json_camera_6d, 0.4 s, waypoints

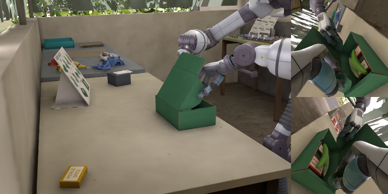R 144 -69 1524, -52 85 -4, 22 9 -97, 2, tips 21 34 153, 28 53 151, 6 59 153. L 216 -18 1321, -57 81 12, 40 40 -82, 0, tips 23 -37 152, 32 -53 152, 6 -58 154. Base. Camera 1285, -3 -96 -28
{"right": {"position": [0.144, -0.069, 1.524], "rotation": [0.822, 0.516, 0.240, 0.225, 0.093, -0.970], "gripper": 0.002, "thumb": [0.021, 0.034, 0.153], "index": [0.028, 0.053, 0.151], "middle": [0.006, 0.059, 0.153]}, "left": {"position": [0.216, -0.018, 1.321], "rotation": [0.712, 0.425, 0.560, 0.405, 0.404, -0.821], "gripper": 0.000, "thumb": [0.023, -0.037, 0.152], "index": [0.032, -0.053, 0.152], "middle": [0.006, -0.058, 0.154]}, "base": [0.000, 0.000, 0.000]}

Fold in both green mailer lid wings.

{"right": {"position": [0.144, -0.067, 1.524], "rotation": [0.824, 0.514, 0.239, 0.225, 0.091, -0.970], "gripper": 0.017, "thumb": [0.022, 0.028, 0.152], "index": [0.028, 0.071, 0.154], "middle": [0.006, 0.070, 0.154]}, "left": {"position": [0.216, -0.016, 1.322], "rotation": [0.712, 0.422, 0.561, 0.406, 0.405, -0.819], "gripper": 0.000, "thumb": [0.024, -0.057, 0.146], "index": [0.029, -0.044, 0.147], "middle": [0.006, -0.054, 0.151]}, "base": [0.000, 0.000, 0.000]}
